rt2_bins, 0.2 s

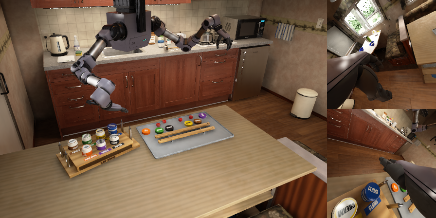R 342 -549 973, 0 0 -100, -26 97 0, 28, tips 60 101 76, 30 142 98, 5 146 109, -19 138 104, -44 119 88. L 539 459 1214, 0 0 -100, -100 -1 0, 66, tips 15 -6 125, 24 -88 125, 5 -87 126, -11 -40 66, -27 -38 59. Base. Camera 1246 -1312 1673, -51 71 -48, 81 59 1

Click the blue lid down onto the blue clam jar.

0 128 128 128 128 128 128 255 122 112 137 123 86 149 128 74 138 131 95 140 131 111 139 128 128 128 128 128 128 79 128 128 128 128 128 128 128 128 128 128 128 128 128 128 128 128 128 128
